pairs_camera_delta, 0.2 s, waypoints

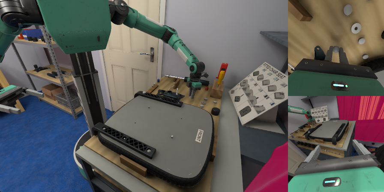R -483 27 544, 96 26 7, -8 52 -85, 110. L 339 0 922, 1 86 51, 17 50 -85, 21. Base. Camera 523, -1 -86 -51

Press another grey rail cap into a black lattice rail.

R: position x=+0 y=+0 z=+0 rotation rx=+0.0 ry=+0.0 rz=+0.0 | L: position x=-36 y=-10 z=-20 rotation rx=+0.0 ry=-0.1 rz=+0.1 grip=-21 | base forward=+0 left=+0 turn_left=+0.0
